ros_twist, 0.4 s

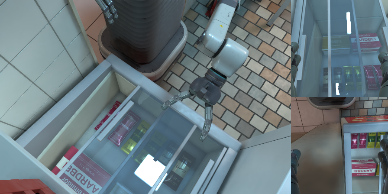R 334 61 944, 0 0 -100, 0 100 0, 126, tips 0 -75 146, 12 74 147, -12 74 147. L 462 509 884, 84 -1 -54, -7 -99 -9, 126, tips 0 75 145, 12 -74 147, -12 -74 147. Camera 665 508 1660, -24 -17 -96, -59 80 0

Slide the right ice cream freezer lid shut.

right_twist: {linear: {x: 0.000, y: 0.000, z: 0.000}, angular: {x: 0.00, y: 0.00, z: 0.00}}
right_gripper: {position: 0.126}
right_thumb: {thumb_x: 0.000, thumb_y: 0.000, thumb_z: 0.000}
right_index: {index_x: 0.000, index_y: 0.000, index_z: 0.000}
right_middle: {middle_x: 0.000, middle_y: 0.000, middle_z: 0.000}
left_twist: {linear: {x: 0.153, y: -0.109, z: -0.104}, angular: {x: -0.05, y: 0.56, z: 0.21}}
left_gripper: {position: 0.126}
left_thumb: {thumb_x: 0.000, thumb_y: 0.000, thumb_z: 0.000}
left_index: {index_x: 0.000, index_y: 0.000, index_z: 0.000}
left_middle: {middle_x: 0.000, middle_y: 0.000, middle_z: 0.000}
